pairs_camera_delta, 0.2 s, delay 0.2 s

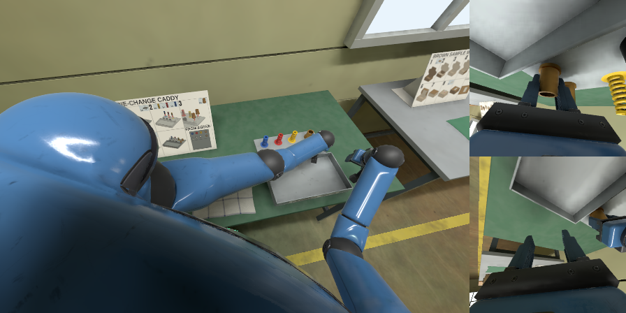R 521 26 722, 28 11 96, -83 -47 29, 56. L 434 -64 892, 32 2 95, -83 -48 29, 33. Base. Camera 760, 0 -54 -84

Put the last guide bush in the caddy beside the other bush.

R: position x=+0 y=+0 z=+0 | L: position x=+0 y=+0 z=+0 grip=+23 | base forward=+0 left=+0 turn_left=+0.0
